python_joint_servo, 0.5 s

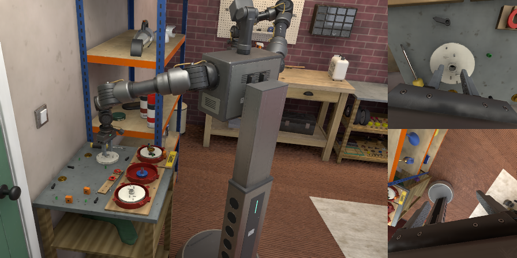R joints -29 137 39 127 -64 31 162, 411 -343 452, 0 0 -100, 0 -100 0, 110. L joints 67 50 -97 71 -61 -6 -41, 511 466 47, 0 0 -100, -47 88 0, 40. Torso joints 920. Base. Camera -910 1109 949, 67 -60 -44, -63 -77 7
right.servo_j([-0.504, 2.394, 0.689, 2.210, -1.112, 0.545, 2.824])
right.gripper.move(0.110)
left.servo_j([1.167, 0.864, -1.701, 1.238, -1.071, -0.107, -0.720])
left.gripper.move(0.040)
torso.move(0.920)
base.move(0.000, 0.000, 0.000)

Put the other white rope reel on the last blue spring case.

left.servo_j([1.132, 0.839, -1.707, 1.186, -1.030, -0.102, -0.746])
